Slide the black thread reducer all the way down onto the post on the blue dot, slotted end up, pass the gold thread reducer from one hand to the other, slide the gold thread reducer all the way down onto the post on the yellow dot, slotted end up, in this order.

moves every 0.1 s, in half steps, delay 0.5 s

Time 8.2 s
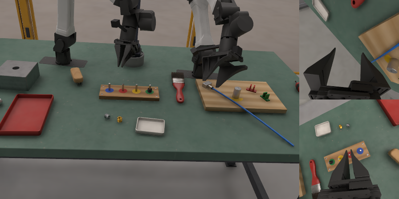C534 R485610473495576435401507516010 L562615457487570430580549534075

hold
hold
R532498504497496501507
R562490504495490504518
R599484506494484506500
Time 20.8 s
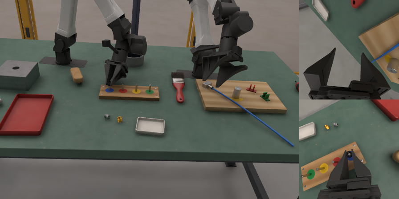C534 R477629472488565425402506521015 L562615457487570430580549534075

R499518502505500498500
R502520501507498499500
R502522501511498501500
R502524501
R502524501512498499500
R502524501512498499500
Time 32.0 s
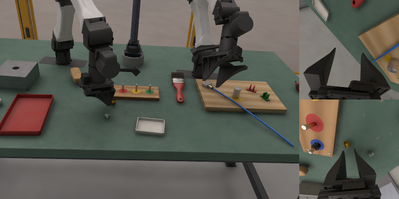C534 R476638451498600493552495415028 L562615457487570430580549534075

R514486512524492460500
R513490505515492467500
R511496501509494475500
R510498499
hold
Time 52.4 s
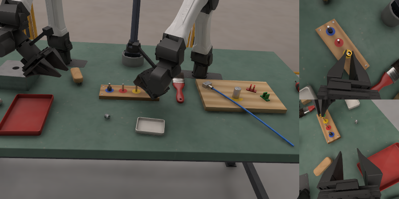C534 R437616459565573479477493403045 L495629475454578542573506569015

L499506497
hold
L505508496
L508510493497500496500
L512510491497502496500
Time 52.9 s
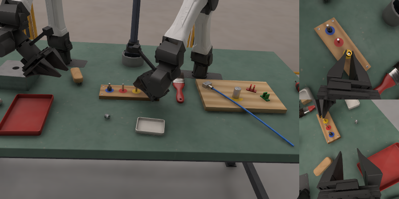C534 R437616459565573479477493403045 L495631475453578542572506569015

L514510491
L515510490
L515514490
L515518490494502494500
L512522491492502493500
L510526490
L509530491
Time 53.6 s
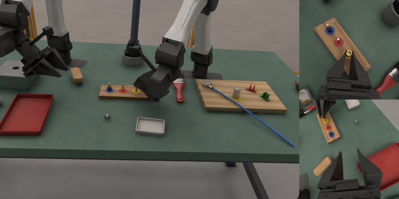C534 R437616459565573479477493403045 L495632475453577543572505569015

L507532492493500492500
L507532492
L506534494
L505536491
L505538491491500491500
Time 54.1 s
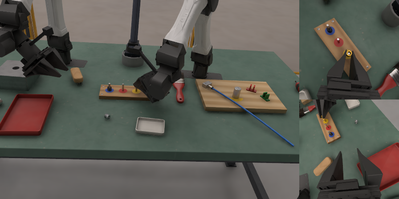C534 R437616459565573479477493403045 L496632475452576544572506569015

L505540491
L505534491
L505528491492500493500
hold
hold
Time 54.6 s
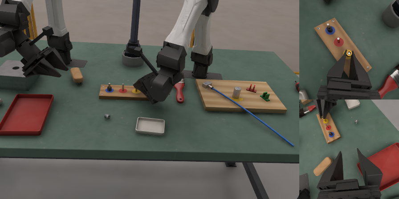C534 R437616459565573479477493403045 L495633475451575545571505570015

hold
L505522491
L505526491
L504528493
L504524493492502493510
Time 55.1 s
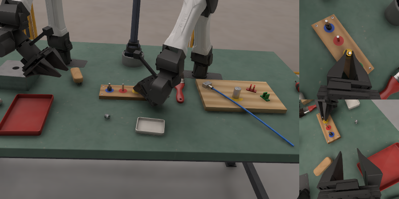C534 R437616459565573479477493403045 L495636475451575544572506570015

L500510496494502494509
L499494497
L499464497496500495500
L505438498497498496511
L531418501499490493500
L565414510501482489519
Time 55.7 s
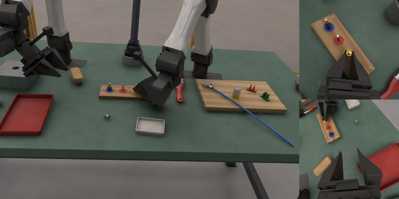C534 R437616459565573479477493403045 L495637475452576544572506569024

L594426524505476487500
L611448535505474487500
L602470539506476489500
L582484533504482493500
L551494523503490495500
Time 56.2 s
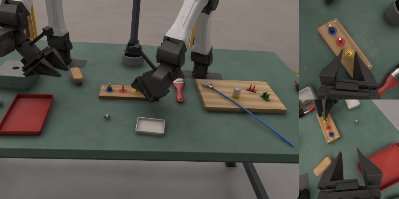C534 R437616459565573479477493403045 L496629474451577539571510570043

L526498514502496496503
L513500509501500498500
hold
hold
hold
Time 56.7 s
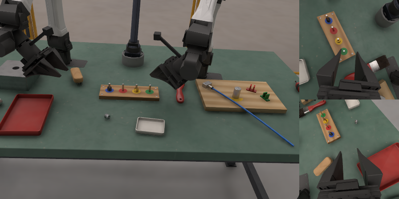C534 R437616459565573479477493403045 L513619478448579531558506581043

hold
hold
hold
hold
hold
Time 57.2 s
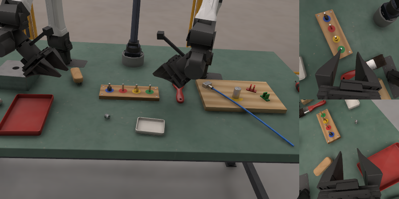C534 R437616459565573479477493403045 L515619478448579531557505582046

hold
hold
hold
hold
hold
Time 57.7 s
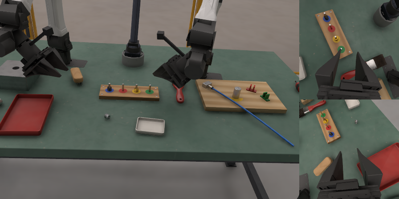C534 R437616459565573479477492403045 L515619478448579531557505582046

done
